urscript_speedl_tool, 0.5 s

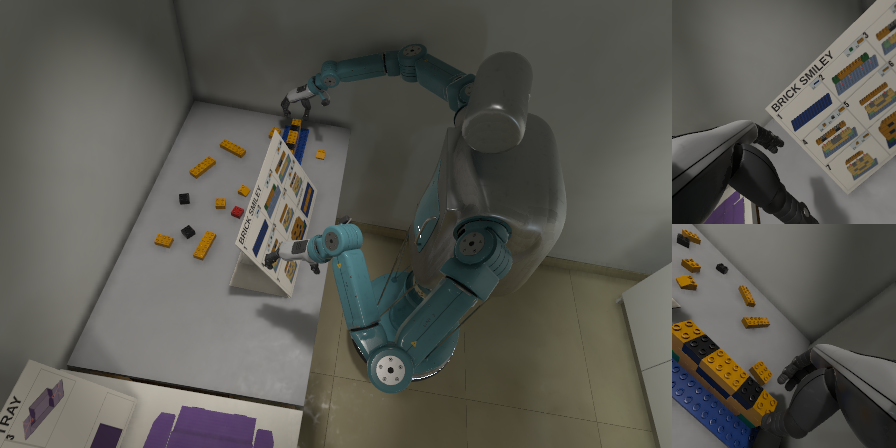R -23 1134 1225, -1 100 0, -99 -1 12, 44, tips 15 17 125, 21 76 125, 4 76 125. L 1 989 517, 1 100 0, 99 0 -16, 96, tips 15 12 123, 21 -106 124, 4 -106 125. Base. Camera 1232, 9 83 55, 99 -11 0

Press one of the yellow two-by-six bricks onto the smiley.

speedl(in_tool([0.000, 0.000, -0.002, 0.00, 0.00, 0.00]), a=5) # right
rq_move(117) # right
set_thumb([0.000, 0.000, 0.000]) # right
set_index([0.000, 0.000, 0.000]) # right
set_middle([0.000, 0.000, 0.000]) # right
speedl(in_tool([0.000, 0.000, 0.000, 0.00, 0.00, 0.00]), a=5) # left
rq_move(0) # left
set_thumb([0.000, 0.000, 0.000]) # left
set_index([0.000, 0.000, 0.000]) # left
set_middle([0.000, 0.000, 0.000]) # left
set_base([0.007, -0.001, 0.019])
